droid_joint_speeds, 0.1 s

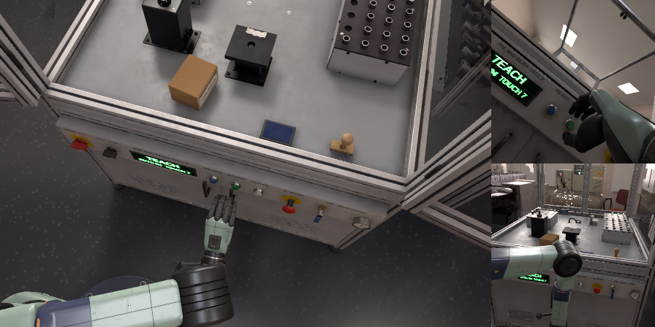R joints 62 92 7 89 -68 -99 -8, 469 -274 618, 93 5 -38, 37 10 92, 34, tips 14 22 124, 21 71 126, 4 72 125, -13 72 122, -27 74 109. Camera 167 -399 1683, 39 8 -92, 28 -96 3

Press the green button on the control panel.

[0.01, -0.01, -0.02, -0.03, -0.01, 0.00, 0.04, 0.64, 0.000, 0.000, 0.000, 0.000, 0.000, 0.000, 0.000, 0.000, 0.000, 0.000, 0.000, 0.000, 0.000, 0.000, 0.000]
